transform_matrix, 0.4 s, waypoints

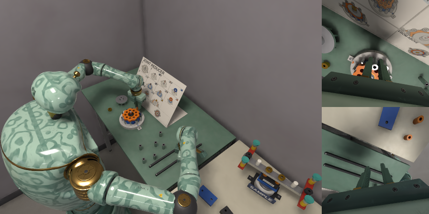R 468 -281 115, 0 0 -100, -81 -59 0, 30. L 515 217 69, 0 0 -100, 32 -95 0, 17. Base. Camera 81 -624 1002, 42 57 -71, 80 -60 0
right matrix: 0.588 -0.809 -0.003 0.468 -0.809 -0.588 -0.002 -0.281 0.000 0.004 -1.000 0.115; gripper: 0.030
left matrix: 0.949 0.316 -0.002 0.515 0.316 -0.949 0.000 0.217 -0.002 -0.001 -1.000 0.069; gripper: 0.017
base: 0.000 0.000 0.000

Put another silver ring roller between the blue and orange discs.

right matrix: 0.588 -0.809 -0.003 0.468 -0.809 -0.588 -0.003 -0.281 0.001 0.004 -1.000 0.115
left matrix: 0.949 0.316 0.000 0.515 0.316 -0.949 0.002 0.217 0.000 -0.002 -1.000 0.061; gripper: 0.000
